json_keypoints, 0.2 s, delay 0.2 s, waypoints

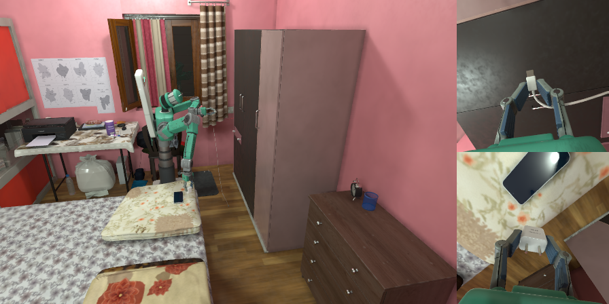R 154 -743 764, 1 0 -100, 84 54 1, 41. L 507 -32 1159, 98 -18 0, 0 0 -100, 16. Base. Camera 7 -2588 1892, 22 89 -41, 97 -24 0
{"right": {"points": [153.3, -743.3, 883.8, 128.2, -759.4, 763.6, 179.7, -726.1, 764.0]}, "left": {"points": [389.1, -10.9, 1158.9, 507.1, -32.3, 1140.7, 507.2, -32.4, 1176.5]}, "base": [0.0, 0.0, 0.000]}

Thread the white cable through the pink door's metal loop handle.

{"right": {"points": [153.2, -743.5, 883.8, 132.1, -756.9, 763.6, 175.6, -728.8, 764.1]}, "left": {"points": [389.0, -9.9, 1160.3, 506.7, -32.4, 1148.8, 507.0, -32.5, 1168.7]}, "base": [1.5, -0.1, -0.002]}
